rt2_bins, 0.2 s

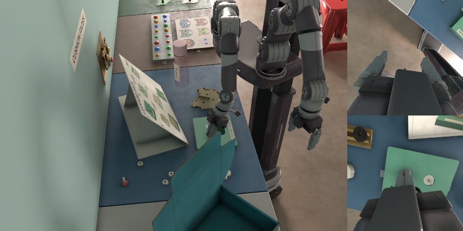R 355 188 48, 38 -1 -93, -1 -100 1, 6. L 174 529 264, 0 0 -100, 0 -100 0, 94. Base. Camera 904 1112 1229, -27 -66 -70, -90 44 -6

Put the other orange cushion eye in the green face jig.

0 128 129 128 128 128 128 255 128 128 128 128 128 128 0 128 128 128
